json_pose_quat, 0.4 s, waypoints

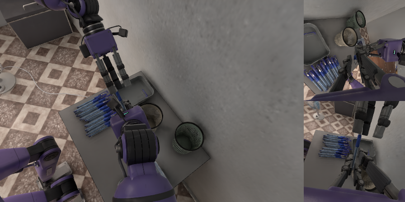R 482 -65 785, 22 64 -73, 98 -17 14, 9. L 503 13 837, -3 -74 -67, -12 -66 74, 17. Camera 372 -296 1347, 33 34 -88, 82 -57 8
{"right": {"position": [0.482, -0.065, 0.785], "rotation": [0.180, -0.696, -0.619, -0.317], "gripper": 0.009}, "left": {"position": [0.503, 0.013, 0.837], "rotation": [0.408, 0.911, -0.062, 0.011], "gripper": 0.017}}

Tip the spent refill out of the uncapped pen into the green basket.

{"right": {"gripper": 0.000}, "left": {"position": [0.496, 0.008, 0.844], "rotation": [0.362, 0.796, -0.447, 0.187]}}
